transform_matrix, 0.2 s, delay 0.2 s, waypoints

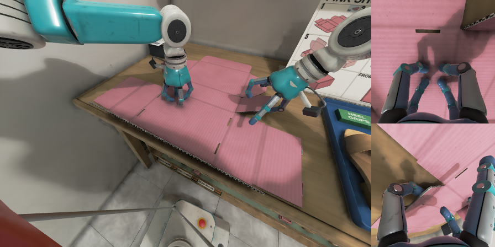R 499 -62 45, 5 45 -89, 10 89 45, 44, tips 0 -29 111, 96 0 109, 0 28 111, -96 0 108. L 463 188 12, 2 1 -100, 78 62 2, 31, tips 0 23 120, 21 0 120, 0 -21 119, -21 0 120. Base. Head 22 51. Camera 144 28 307, 58 24 -78, 38 -93 0
right matrix: -0.993 0.105 0.054 0.499 0.118 0.887 0.447 -0.062 -0.001 0.450 -0.893 0.045; gripper: 0.044; thumb: 0.000 -0.029 0.111; index: 0.096 0.000 0.109; middle: 0.000 0.028 0.111; ring: -0.096 0.000 0.108
left matrix: -0.620 0.784 0.018 0.463 0.785 0.620 0.008 0.188 -0.005 0.019 -1.000 0.012; gripper: 0.031; thumb: 0.000 0.023 0.120; index: 0.021 0.000 0.120; middle: 0.000 -0.021 0.119; ring: -0.021 0.000 0.120
base: 0.000 0.000 0.000
head: 0.389 0.894

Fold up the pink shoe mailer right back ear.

right matrix: -0.993 0.104 0.052 0.505 0.116 0.880 0.461 -0.020 0.002 0.464 -0.886 0.080; gripper: 0.043; middle: 0.000 0.029 0.111; ring: -0.096 0.000 0.109
left matrix: -0.618 0.786 -0.003 0.459 0.786 0.618 -0.009 0.187 -0.005 -0.007 -1.000 -0.005; gripper: 0.044; thumb: 0.000 0.029 0.123; index: 0.029 0.000 0.123; middle: 0.000 -0.029 0.123; ring: -0.029 0.000 0.123
base: -0.001 0.000 -0.001
head: 0.386 0.894
